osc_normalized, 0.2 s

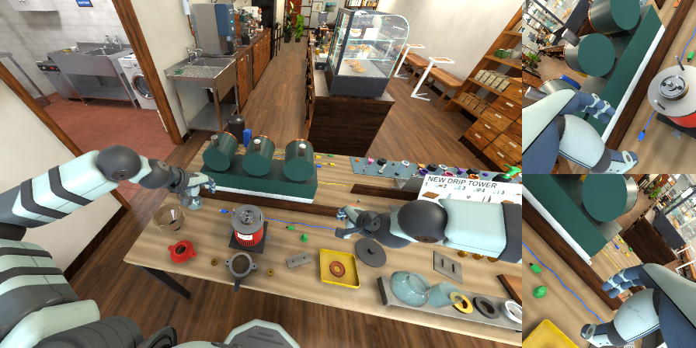R 448 -188 1056, 0 8 -100, 100 1 0, 48, tips 13 9 105, 20 70 105, 5 70 105, -9 34 55. L 455 260 1098, -3 -3 -100, -94 33 2, 52, tips 13 -8 104, 20 -72 105, 5 -72 105, -9 -34 55. Base. Head 10 45. Camera 134 15 1563, 70 12 -71, 17 -98 0

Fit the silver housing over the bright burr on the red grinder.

[-0.072, 0.220, -0.163, 0.060, 0.001, 0.013, -0.21, 0.000, 0.000, 0.000, 0.000, 0.000, 0.000, 0.000, 0.000, 0.000, 0.000, 0.000, 0.000, -0.029, -0.019, -0.032, -0.023, 0.013, -0.225, -0.26, 0.000, 0.009, 0.000, -0.001, -0.007, 0.000, 0.000, -0.008, 0.000, 0.000, 0.000, 0.000, 0.000, 0.000, 0.000, 0.000, 0.000]
